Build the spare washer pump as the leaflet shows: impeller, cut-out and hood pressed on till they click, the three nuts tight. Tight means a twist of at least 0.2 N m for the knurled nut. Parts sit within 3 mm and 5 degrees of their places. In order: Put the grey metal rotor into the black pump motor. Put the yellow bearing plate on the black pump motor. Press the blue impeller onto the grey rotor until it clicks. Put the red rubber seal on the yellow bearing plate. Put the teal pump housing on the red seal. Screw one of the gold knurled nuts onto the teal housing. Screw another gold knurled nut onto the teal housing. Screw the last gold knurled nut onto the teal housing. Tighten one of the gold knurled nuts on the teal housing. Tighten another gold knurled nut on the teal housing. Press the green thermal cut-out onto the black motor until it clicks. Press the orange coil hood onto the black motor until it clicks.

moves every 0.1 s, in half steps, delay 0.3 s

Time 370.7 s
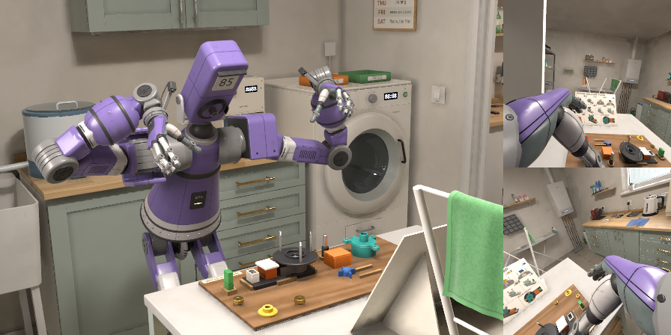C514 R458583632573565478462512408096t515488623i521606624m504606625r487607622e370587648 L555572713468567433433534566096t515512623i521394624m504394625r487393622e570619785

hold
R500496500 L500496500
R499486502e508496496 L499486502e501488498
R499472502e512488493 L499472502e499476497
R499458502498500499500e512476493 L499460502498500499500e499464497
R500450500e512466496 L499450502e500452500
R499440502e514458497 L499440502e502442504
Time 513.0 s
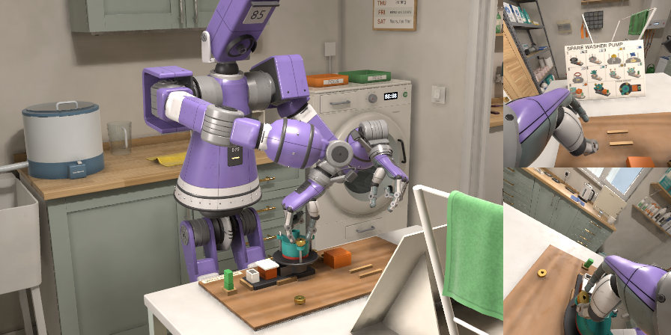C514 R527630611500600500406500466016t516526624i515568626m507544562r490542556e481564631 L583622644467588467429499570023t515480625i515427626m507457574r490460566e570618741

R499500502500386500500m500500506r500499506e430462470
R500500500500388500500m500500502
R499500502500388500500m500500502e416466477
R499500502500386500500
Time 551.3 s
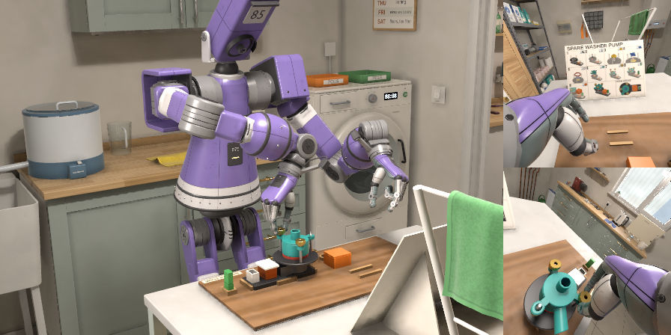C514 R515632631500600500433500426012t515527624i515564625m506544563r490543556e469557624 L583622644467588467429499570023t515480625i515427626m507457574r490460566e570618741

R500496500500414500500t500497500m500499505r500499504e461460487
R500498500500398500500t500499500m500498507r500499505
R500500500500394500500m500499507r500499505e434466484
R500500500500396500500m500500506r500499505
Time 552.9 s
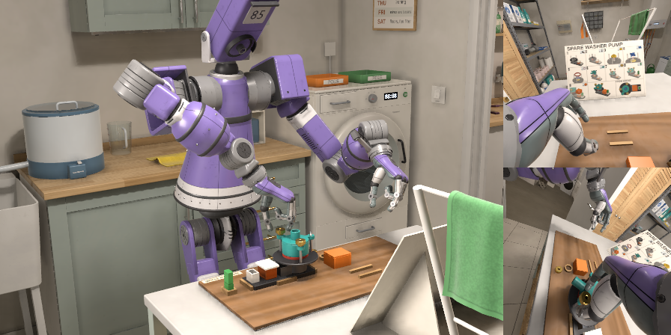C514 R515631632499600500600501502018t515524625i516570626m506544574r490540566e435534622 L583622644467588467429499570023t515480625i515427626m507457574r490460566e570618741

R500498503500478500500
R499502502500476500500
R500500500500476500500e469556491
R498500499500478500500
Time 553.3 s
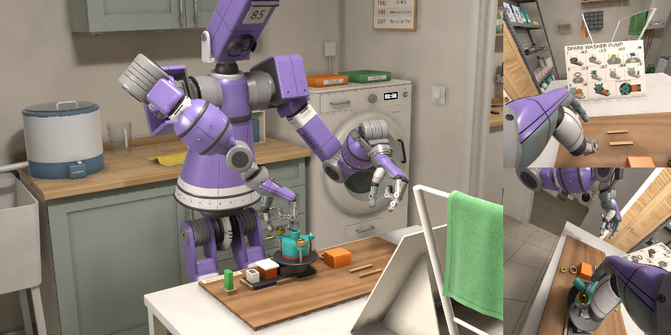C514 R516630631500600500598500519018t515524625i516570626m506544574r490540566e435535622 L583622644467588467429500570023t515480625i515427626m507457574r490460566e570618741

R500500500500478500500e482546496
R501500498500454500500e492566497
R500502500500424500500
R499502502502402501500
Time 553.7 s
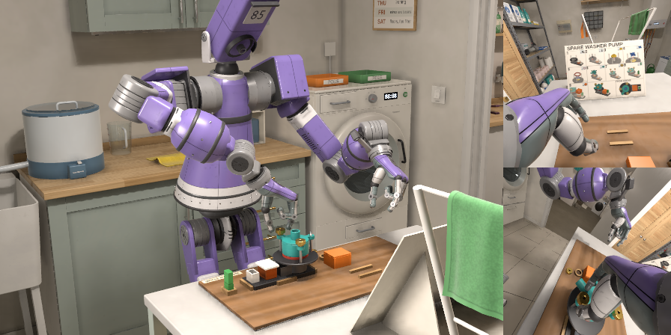C514 R515630631500600499594500535018t515524625i516570626m506544574r490540566e430545620 L583622644466588467429499570023t515480625i515427626m507457574r490460566e570618741

R502498501500398500500
R502500501500394500500e588520498
R500502500500394500500
R500500500499394502500e599502510
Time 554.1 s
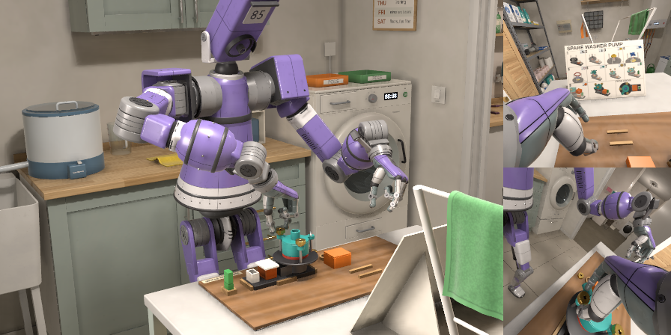C514 R515630631500600499568500573018t515524625i516570626m506544574r490540566e432558619 L583622644467588467429499570023t515480625i515427626m507457574r490460566e570618741

R500500500499396502500
R501502498496412502500
R500510500496440502500
R498508499496464502500e532496508
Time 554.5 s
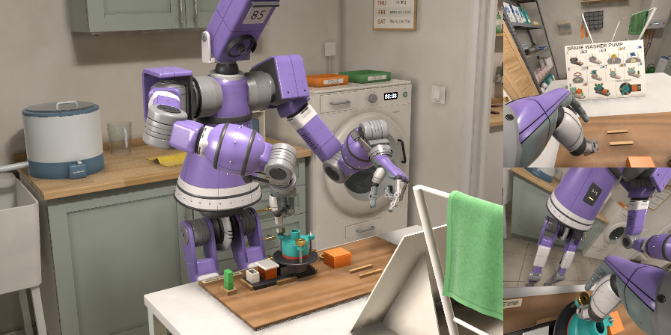C514 R515630631501600501511499599018t515524625i516570626m506544574r490540566e450562619 L583622644467588467429499570023t515480625i515427626m507457574r490460566e570618741

R500506497499486502500e516494505
hold
hold
hold
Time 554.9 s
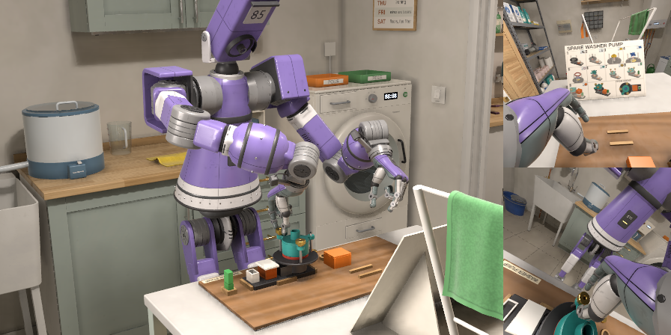C514 R515631632501600500456500590018t515524625i516570626m506544574r490540566e461562622 L583622644467588467429499570023t515480625i515427626m507457574r490460566e570618741

hold
R499500502t500502500i499499500
R499500502500502500500t500506500i500495500
R500500500500504500500
R500502500500504500500t500505500i500494500
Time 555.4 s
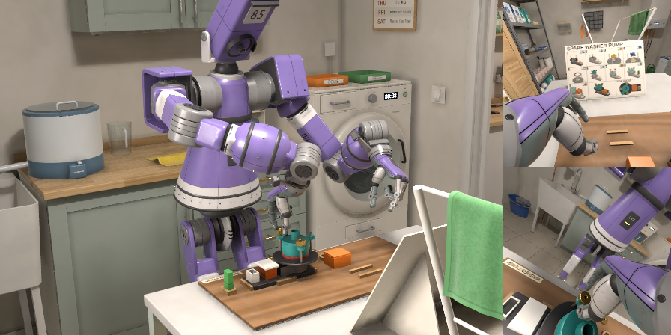C514 R515632631500600500455500589018t515524625i516570626m506544574r490540566e462562622 L583622644467588467429499570023t515480625i515427626m507457574r490460566e570618741

R500502500500504500500t500500499i500494500
R499500502500504500500t500502499i500498499
R500500500500504500500t501507498i501495498m500500499r500500499
R500500500500508500500t501512497i501492497m500500497r500500497
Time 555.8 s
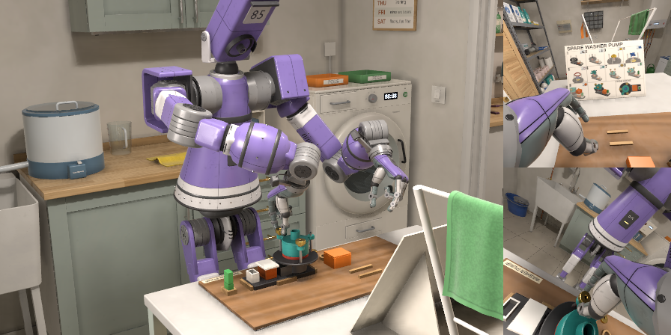C514 R515632631500600500456500590013t515527625i515566626m506544574r490540566e462562622 L583622644467588467429499570023t515480625i515427626m507457574r490460566e570618741

R500500500500528500500t501514497i501490497
R500500500500554500500m500500497r500500497
R500500500500582500500m500500497r500500497e430498486
R500500500500600500500t502512497i502490497m500500497
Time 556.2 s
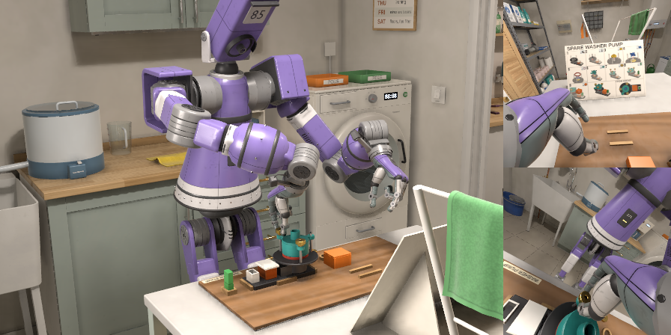C514 R515632631500600500460500592011t515528624i515564625m506544573r490540565e461562622 L583622644467588467429499570023t515480625i515427626m507457574r490460566e570618741

R500500500501606498500m500500497r500500497e402490489
R500500500500608497500
R500500500500610497500t503512497m500500497r500501497e408476501
R500500500501604498500
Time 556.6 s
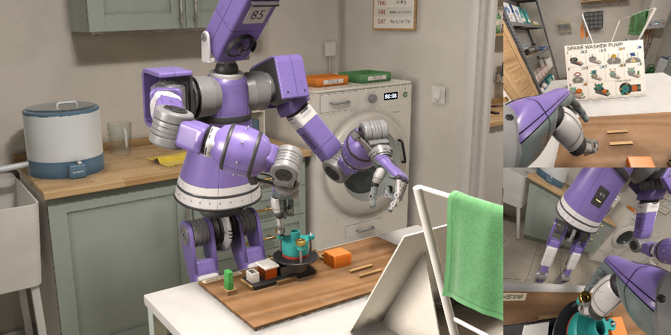C514 R515632631499600499510501599010t514529624i515564625m507544570r490540561e449562619 L583622644466588467429499570023t515480625i515427626m507457574r490460566e570618741

R500500500501588498500
R500500500500570497500t503511497m500500497r500501498e473452505
R501500498498558499500e498436503
R501500498500554500500
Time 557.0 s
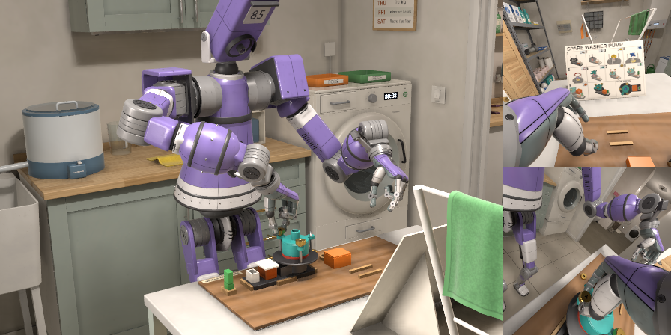C514 R515632631500600499569501572010t514529624i516564625m507544567r490541558e431558619 L583622644467588467429500570023t515480625i515427626m507457574r490460566e570618741

R498500499500548500500e526430505
R499500502501544498500
R499500502503542500500
R500500500500542500500
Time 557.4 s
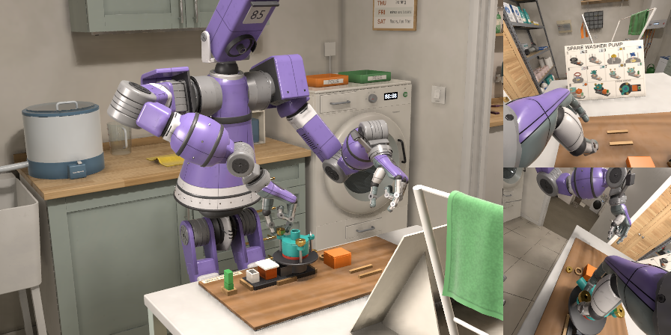C514 R516632631500600499597500526010t515529624i516564625m507544564r490542556e429546620 L583622644467588467429499570023t515480625i515427626m507457574r490460566e570618741

R498500499500542500500
R498500499499560502500e483554499
R498500499500586500500
R500500497498604499500e529556495
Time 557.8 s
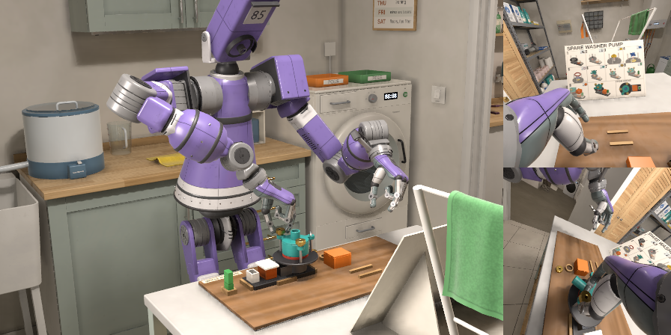C514 R515632631500600500600500497010t514530624i516564625m507544563r490542556e428546620 L583622644467588467429499570023t515480625i515427626m507457574r490460566e570618741

R500500497498612499500t504510498m500501499r500501500
R500500497500610500500e586538494
R498500499500610500500
R498500499499610502500e602538506
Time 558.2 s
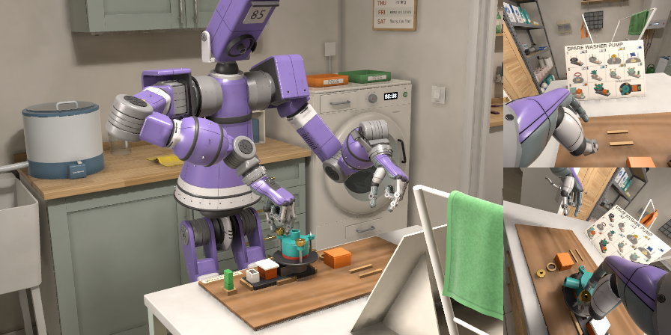C514 R515632631500600500584500446010t515530624i516565625m507544563r490542556e428557619 L583622644467588467429499570023t515480625i515427626m507457574r490460566e570618741

R497500500500612503500e603534515
R499500502500610503500e602502516
R499500502500610503500e600470518
R499500502499600504500e589452519
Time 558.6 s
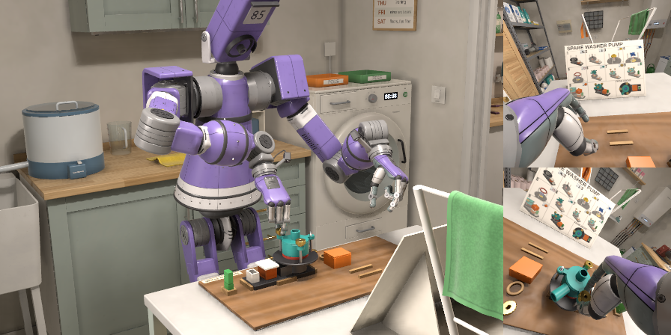C514 R515632631502600501532500405010t516529624i516564625m507545562r490543556e445565619 L583622644467588467429499570023t515480625i515427626m507457574r490460566e570618741

R497500500500584503500e568452520
R497500500500556503500e542468515
hold
R499500502502506501500t501512497
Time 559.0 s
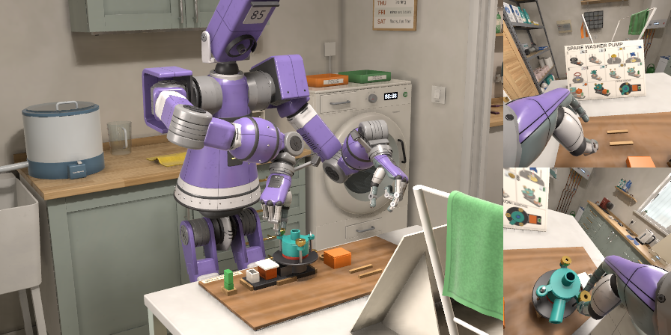C514 R515632631501600500452500412011t516529624i516564625m507545562r490543556e464561622 L583622644467588467429499570023t515480625i515427626m507457574r490460566e570618741

hold
hold
hold
hold
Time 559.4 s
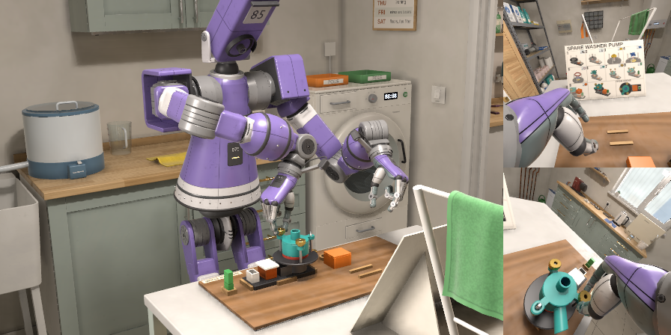C514 R515632631501600500432500427011t516529625i516564625m507545562r490543556e469557624 L583622644467588467429499570023t515480625i515427626m507457574r490460566e570618741

Rt500508498i500493498
R498500499500498500500t500502500i500498500
R498500499500496500500t500499500i500501500
R500498500500494500500t500499500i500501500
R500494500499484502500t500499500i500502500
R500490500499470502500t500498500i500503500
R500492500500442500500t500497500
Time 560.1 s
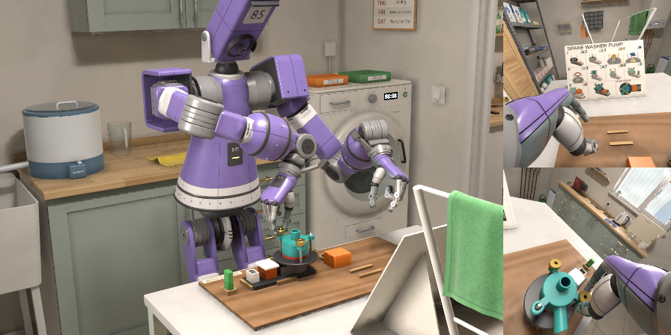C514 R515632631501600500433500426012t516527625i516564625m507545562r490543556e469557624 L583622644467588467429499570023t515480625i515427626m507457574r490460566e570618741

R500496500500414500500e460464486
R500500500500394500500i500501500m500499504r500499504
R500498500500386500500t500499499i500501500m500498507r500498506e427458483
R500498500500382500500t499500499m500499508r500497507
